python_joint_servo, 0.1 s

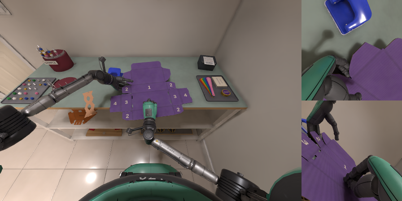R joints 13 13 -58 93 -77 -59 84, 491 11 794, 77 -12 -62, 63 11 77, 0, tips 16 50 121, 28 51 126, 6 50 126, -10 42 59, -22 41 53. L joints 59 43 -64 75 82 -44 105, 634 139 840, 24 -91 -34, -42 -42 81, 48, tips 14 -16 124, 21 -80 126, 4 -78 125, -12 -78 122, -28 -80 109. Torso joints 256. Base. Head 0 46. Camera 125 -1 1302, 61 0 -79, 0 -100 0
right.servo_j([0.234, 0.222, -1.012, 1.624, -1.348, -1.026, 1.466])
right.gripper.move(0.000)
right.move_thumb(0.016, 0.050, 0.121)
right.move_index(0.028, 0.051, 0.126)
right.move_middle(0.006, 0.050, 0.126)
right.move_ring(-0.010, 0.042, 0.059)
right.move_little(-0.022, 0.041, 0.053)
left.servo_j([1.028, 0.745, -1.124, 1.306, 1.438, -0.769, 1.826])
left.gripper.move(0.048)
left.move_thumb(0.014, -0.016, 0.124)
left.move_index(0.021, -0.080, 0.126)
left.move_middle(0.004, -0.078, 0.125)
left.move_ring(-0.012, -0.078, 0.122)
left.move_little(-0.028, -0.080, 0.109)
torso.move(0.256)
base.move(0.000, 0.000, 0.000)
head.move(0.001, 0.802)

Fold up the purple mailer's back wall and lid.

right.servo_j([0.236, 0.216, -1.016, 1.593, -1.334, -1.013, 1.472])
right.move_thumb(0.016, 0.052, 0.121)
right.move_index(0.022, 0.042, 0.123)
right.move_middle(0.006, 0.043, 0.123)
right.move_little(-0.021, 0.041, 0.053)
left.servo_j([1.013, 0.772, -1.120, 1.355, 1.422, -0.734, 1.801])
left.gripper.move(0.044)
left.move_thumb(0.015, -0.016, 0.124)
left.move_index(0.021, -0.073, 0.125)
left.move_little(-0.027, -0.079, 0.110)
head.move(0.001, 0.801)
